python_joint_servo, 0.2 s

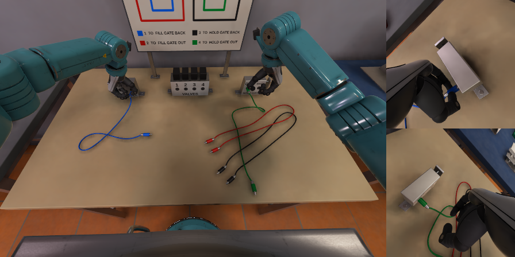R joints 70 26 -46 75 45 -115 119, 583 -240 87, -1 42 -91, 0 -91 -42, 10, tips 17 29 106, 18 65 107, 6 44 74. L joints 93 23 -101 51 -96 82 -55, 630 242 28, 4 -42 -91, 7 -90 42, 0, tips 18 -36 105, 19 -56 108, 6 -44 63. Torso joints 273. Base. Head -1 56. Camera 153 -2 496, 56 -1 -83, -2 -100 0
right.servo_j([1.225, 0.451, -0.811, 1.303, 0.777, -2.011, 2.071])
right.gripper.move(0.010)
right.move_thumb(0.017, 0.029, 0.106)
right.move_index(0.018, 0.065, 0.107)
right.move_middle(0.006, 0.044, 0.074)
left.servo_j([1.619, 0.394, -1.769, 0.883, -1.677, 1.434, -0.966])
left.gripper.move(0.000)
left.move_thumb(0.018, -0.036, 0.105)
left.move_index(0.019, -0.056, 0.108)
left.move_middle(0.006, -0.044, 0.063)
torso.move(0.273)
base.move(0.000, 0.000, 0.000)
head.move(-0.021, 0.978)

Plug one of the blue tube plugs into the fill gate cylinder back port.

right.gripper.move(0.011)
right.move_thumb(0.017, 0.028, 0.106)
left.servo_j([1.615, 0.368, -1.766, 0.829, -1.677, 1.430, -0.993])
left.move_thumb(0.020, -0.053, 0.096)
left.move_index(0.023, -0.038, 0.095)
left.move_middle(0.006, -0.045, 0.063)
head.move(-0.018, 0.976)
